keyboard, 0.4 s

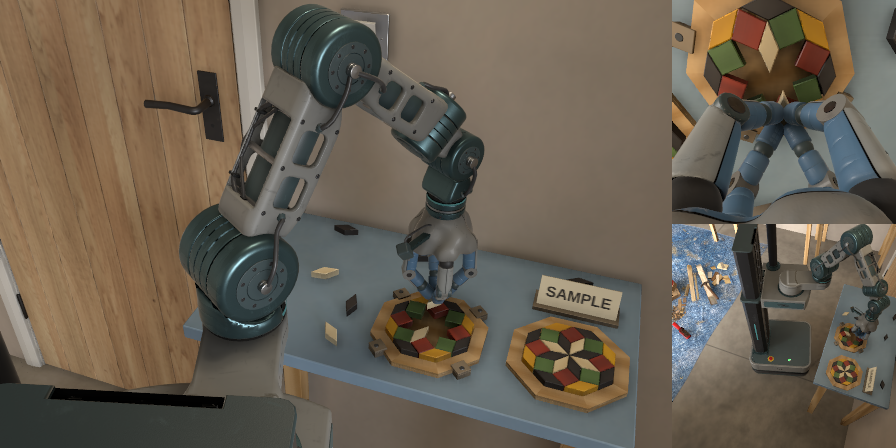R 157 759 875, -1 100 0, -3 0 100, 6, tips 0 -13 157, 12 0 157, 0 12 157, -13 0 157. Base. Camera 1626, -1 58 81, 100 1 0

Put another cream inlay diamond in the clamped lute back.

> d6 f4 s12 x6
